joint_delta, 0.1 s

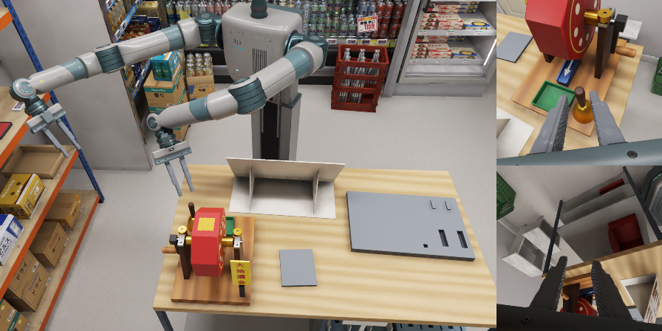R joints 85 38 -66 32 -75 97 99, 777 -410 263, 6 57 -82, -98 19 6, 38. L joints 100 -3 -117 79 -105 96 137, 701 37 197, 39 57 -73, 82 -57 0, 33. Torso joints 806. Base. Camera 1342 671 1216, -60 -35 -72, -48 88 -3

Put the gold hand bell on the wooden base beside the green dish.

L547488523508543528492500 B500500500
